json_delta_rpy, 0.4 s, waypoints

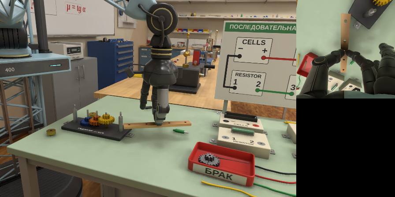R 856 114 900, 0 0 -100, -78 63 0, 1, tips 0 -15 176, 30 104 171, 0 10 178, -30 106 171. Camera 1235 -384 1148, -62 73 -29, 76 65 3

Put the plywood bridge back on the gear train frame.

{"arm": {"position": {"x": -72.3, "y": -30.4, "z": 47.8}, "rotation": {"roll": -0.1, "pitch": 0.2, "yaw": -10.3}, "grip": 0.00, "thumb": {"thumb_x": 0.0, "thumb_y": 5.0, "thumb_z": -2.0}, "index": {"index_x": 0.0, "index_y": -9.1, "index_z": 5.0}, "middle": {"middle_x": 0.0, "middle_y": -8.2, "middle_z": -3.8}, "ring": {"ring_x": 0.0, "ring_y": -6.3, "ring_z": 3.2}}}
